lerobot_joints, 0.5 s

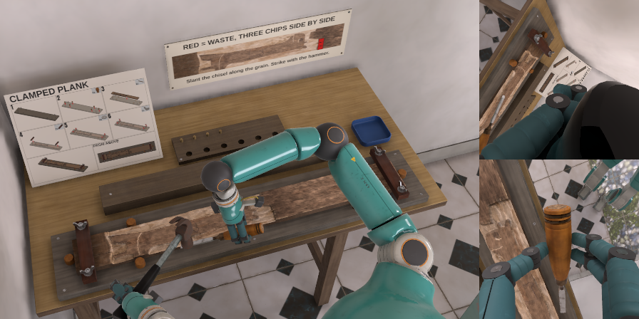R joints 140 52 -86 90 121 -105 -60, 467 -92 157, -21 -17 -96, -63 77 0, 24, tips 0 -20 145, 12 21 146, -12 20 147. L joints 125 108 -60 134 -102 62 77, 527 254 291, 85 -19 -49, 53 26 81, 0, tips 0 2 139, 12 34 63, -12 33 63. Torso joints 334. Base. Camera -7 528 1376, 40 -50 -77, -78 -62 0
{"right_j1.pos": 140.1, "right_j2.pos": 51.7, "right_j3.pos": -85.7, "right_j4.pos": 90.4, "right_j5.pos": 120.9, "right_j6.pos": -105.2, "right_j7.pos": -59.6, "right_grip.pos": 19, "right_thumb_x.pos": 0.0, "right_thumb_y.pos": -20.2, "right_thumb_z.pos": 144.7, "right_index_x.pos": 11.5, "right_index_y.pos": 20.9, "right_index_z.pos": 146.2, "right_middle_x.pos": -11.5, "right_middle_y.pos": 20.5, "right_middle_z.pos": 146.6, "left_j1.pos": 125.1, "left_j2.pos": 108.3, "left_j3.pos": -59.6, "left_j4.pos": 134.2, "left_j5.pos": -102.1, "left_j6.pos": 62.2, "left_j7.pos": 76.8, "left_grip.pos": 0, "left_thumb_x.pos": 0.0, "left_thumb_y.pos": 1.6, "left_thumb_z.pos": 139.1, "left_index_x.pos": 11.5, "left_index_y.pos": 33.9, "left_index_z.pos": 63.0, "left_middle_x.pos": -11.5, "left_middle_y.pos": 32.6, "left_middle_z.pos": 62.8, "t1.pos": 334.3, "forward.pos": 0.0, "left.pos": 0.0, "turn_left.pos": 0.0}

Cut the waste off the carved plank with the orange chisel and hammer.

{"right_j1.pos": 139.1, "right_j2.pos": 55.5, "right_j3.pos": -91.2, "right_j4.pos": 76.0, "right_j5.pos": 135.2, "right_j6.pos": -110.0, "right_j7.pos": -34.3, "right_grip.pos": 7, "right_thumb_x.pos": 0.0, "right_thumb_y.pos": 7.8, "right_thumb_z.pos": 131.7, "right_index_x.pos": 11.5, "right_index_y.pos": -1.9, "right_index_z.pos": 136.5, "right_middle_x.pos": -11.5, "right_middle_y.pos": -3.4, "right_middle_z.pos": 136.6, "left_j1.pos": 130.9, "left_j2.pos": 89.3, "left_j3.pos": -57.0, "left_j4.pos": 135.2, "left_j5.pos": -106.8, "left_j6.pos": 82.6, "left_j7.pos": 98.1, "left_grip.pos": 0, "left_thumb_x.pos": 0.0, "left_thumb_y.pos": -2.3, "left_thumb_z.pos": 137.5, "left_index_x.pos": 11.5, "left_index_y.pos": 9.8, "left_index_z.pos": 23.2, "left_middle_x.pos": -11.5, "left_middle_y.pos": -11.4, "left_middle_z.pos": 19.8, "t1.pos": 333.8, "forward.pos": 0.1, "left.pos": 0.0, "turn_left.pos": 0.0}
